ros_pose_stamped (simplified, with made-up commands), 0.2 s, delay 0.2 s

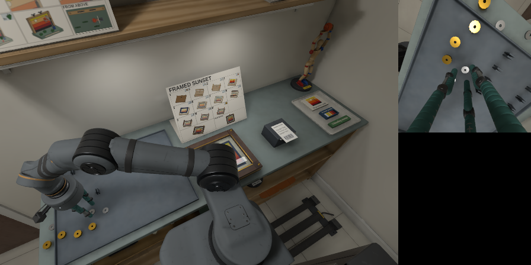R 422 428 52, 0 0 -100, 25 97 0, 38. Base. Head -26 50. Camera 9 136 824, 58 -28 -77, -43 -90 0
pose: {position: {x: 0.4222, y: 0.4281, z: 0.0518}, orientation: {x: 0.128, y: 0.992, z: 0.002, w: 0.001}}
gripper: {position: 0.0385}
base: {forward: 0.0000, left: 0.0000, turn_left: 0.000}
head: {pan: -0.447, tilt: 0.879}

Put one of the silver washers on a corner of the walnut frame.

pose: {position: {x: 0.4249, y: 0.4272, z: 0.0194}, orientation: {x: 0.128, y: 0.992, z: 0.002, w: 0.001}}
base: {forward: 0.0000, left: -0.0001, turn_left: 0.000}
head: {pan: -0.445, tilt: 0.879}
